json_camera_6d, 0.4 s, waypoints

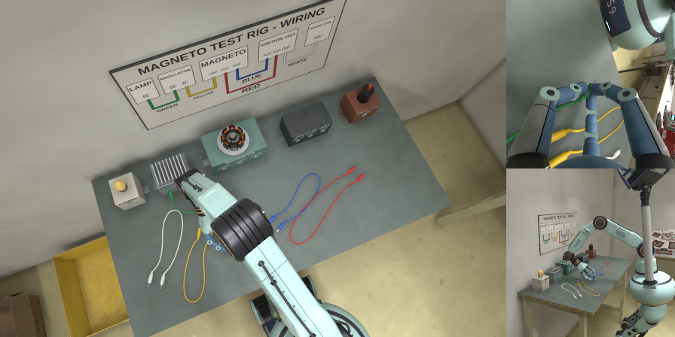R -80 249 1116, 40 82 41, -55 57 -61, 8, tips 0 -13 146, 8 4 144, -11 8 145. Base. Camera 2003, 1 -32 -95
{"arm": {"position": [-0.080, 0.249, 1.116], "rotation": [0.734, -0.023, -0.679, -0.546, 0.575, -0.610], "gripper": 0.008, "thumb": [0.000, -0.013, 0.146], "index": [0.008, 0.004, 0.144], "middle": [-0.011, 0.008, 0.145]}, "base": [0.000, 0.000, 0.000]}

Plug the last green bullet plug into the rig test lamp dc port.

{"arm": {"position": [-0.117, 0.236, 1.099], "rotation": [0.721, 0.218, -0.657, -0.659, 0.509, -0.554], "gripper": 0.005, "thumb": [0.000, -0.011, 0.145], "index": [0.009, 0.005, 0.145], "middle": [-0.009, 0.004, 0.144]}, "base": [0.000, 0.000, 0.000]}
